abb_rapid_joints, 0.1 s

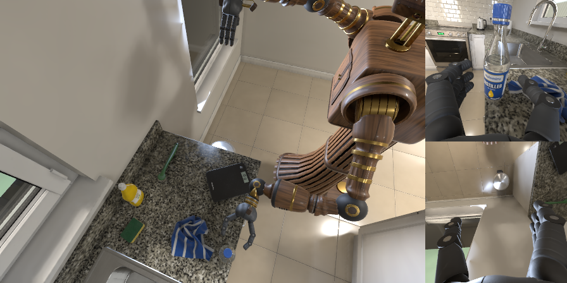R joints 112 -21 4 9 -115 -67, 666 17 1423, 0 0 -100, 0 100 0, 126, tips 0 -75 145, 23 74 147, 0 74 147, -23 74 147. L joints -19 56 95 -29 -84 -164, 392 765 1043, 13 98 -14, 99 -14 0, 82, tips 0 50 145, 23 -51 147, 0 -50 147, -23 -51 147. Torso joints 874. Camera 410 861 1971, 21 -46 -86, -93 -36 -4
T_ROB_R: MoveAbsJ [112.2,-21.2,4.2,8.7,-114.8,-66.6], vmax, fine, tool0;
T_ROB_R: g_MoveTo 126.1;
T_ROB_R: Set_thumb [0.0,-75.3,145.1];
T_ROB_R: Set_index [23.0,73.6,146.7];
T_ROB_R: Set_middle [0.0,73.6,146.7];
T_ROB_R: Set_ring [-23.0,73.6,146.7];
T_ROB_L: MoveAbsJ [-18.6,55.9,94.7,-28.7,-84.3,-164.5], vmax, fine, tool0;
T_ROB_L: g_MoveTo 82.4;
T_ROB_L: Set_thumb [0.0,50.5,144.7];
T_ROB_L: Set_index [23.0,-51.0,146.9];
T_ROB_L: Set_middle [0.0,-49.6,146.6];
T_ROB_L: Set_ring [-23.0,-50.9,146.8];
Set_torso [873.6];

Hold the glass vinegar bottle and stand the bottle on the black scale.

T_ROB_R: MoveAbsJ [112.5,-21.2,3.6,8.8,-114.5,-66.6], vmax, fine, tool0;
T_ROB_L: MoveAbsJ [-14.3,50.6,85.4,-34.3,-76.4,-163.8], vmax, fine, tool0;
T_ROB_L: g_MoveTo 77.2;
T_ROB_L: Set_thumb [0.0,49.5,144.7];
T_ROB_L: Set_index [23.0,-47.8,146.9];
T_ROB_L: Set_middle [0.0,-44.6,146.6];
T_ROB_L: Set_ring [-23.0,-47.7,146.8];
